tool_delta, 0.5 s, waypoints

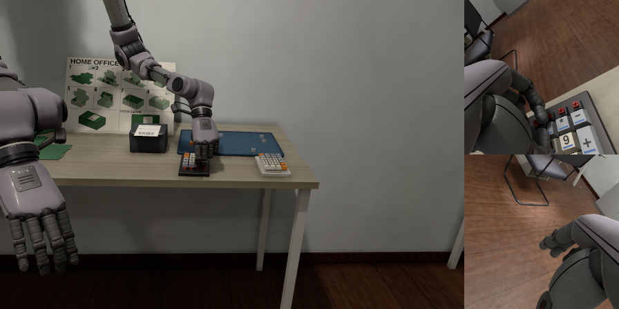R -274 367 472, 0 100 0, 71 0 -71, 96, tips 15 -12 123, 26 105 124, 5 106 125, -16 106 122, -40 102 103. L -75 428 972, 0 100 0, -25 0 97, 0, tips 15 -34 108, 22 -55 110, 5 -43 74, -11 -40 66, -27 -38 60. Base. Camera 460, 2 38 93, 100 -6 0

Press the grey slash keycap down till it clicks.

R500500500 L500500514t500493500i500504499m500500500r500500500l500500500 B500500500
